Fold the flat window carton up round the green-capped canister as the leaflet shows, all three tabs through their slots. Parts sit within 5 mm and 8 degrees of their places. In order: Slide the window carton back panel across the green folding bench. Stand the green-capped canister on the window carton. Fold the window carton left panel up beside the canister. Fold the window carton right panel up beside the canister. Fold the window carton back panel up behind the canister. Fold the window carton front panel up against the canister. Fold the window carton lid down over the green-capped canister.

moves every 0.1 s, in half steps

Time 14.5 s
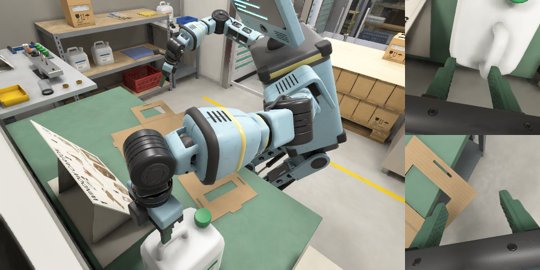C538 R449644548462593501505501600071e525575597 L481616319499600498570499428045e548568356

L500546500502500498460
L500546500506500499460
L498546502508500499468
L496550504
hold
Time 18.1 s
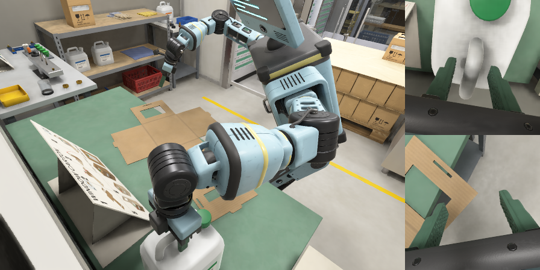C538 R449645548462593501505501600071e525575597 L490622317500600500565500424044e560572350

L500500500500500500460
L500500500500500500471
hold
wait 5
L502500498
hold
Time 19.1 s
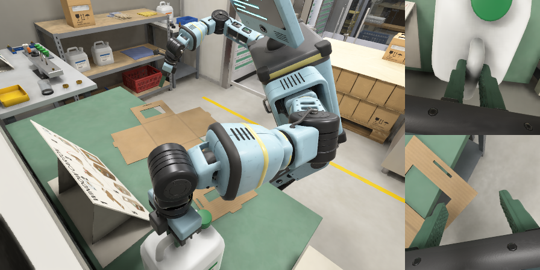C538 R449645548463593501505501600071e525575597 L490622317500600500565500424018e560572350

hold
hold
L504478504
L513454515500498500500
L531446541500494500500e543500486
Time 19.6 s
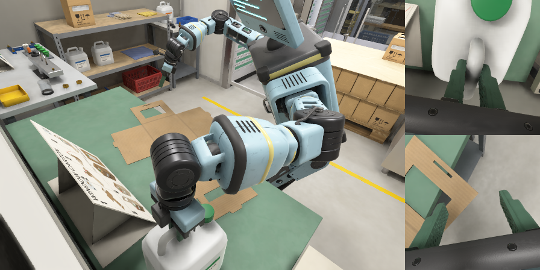C538 R449645548463593501505501600071e525575597 L492616320500600499566500425018e562570350

L551456563500492500500
L558474571502490500500
L560488573502488498500
L545496558502490498500
L527498538502494500500
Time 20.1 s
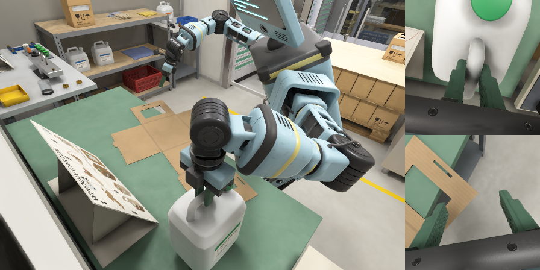C538 R449645548463593501505501600071e525575597 L506611336500600500573500432018e577584343

L518500526502496500500
L514500521500496498500e502522498
L512498521500496498500e510506499
L514494523500496500500e512494499
L514494523e516486499
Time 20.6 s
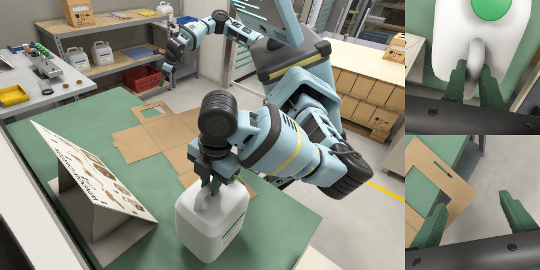C538 R449645548462593501505501600071e525575598 L509611342500600500576500435018e579590342

L516500521500496500500e526480500
L519496534500490500500e534462503
L525498564500476498500e541436510
L522498592500462498500e537418517
L507496605500452498500e512420521
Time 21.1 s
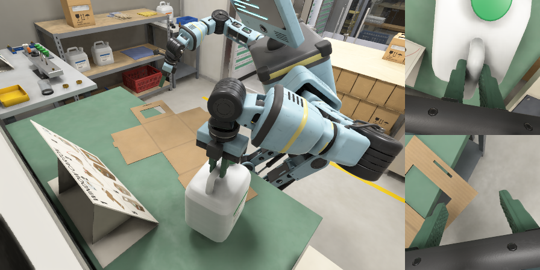C538 R449645548462593501505501600071e525575597 L515611358500600499588500453018e588576344

L487496605502444498500e480436520
L471498600502440500500e460438525
L462498597500438500500
L460496597500436500500e442426541
L459496601500436500500
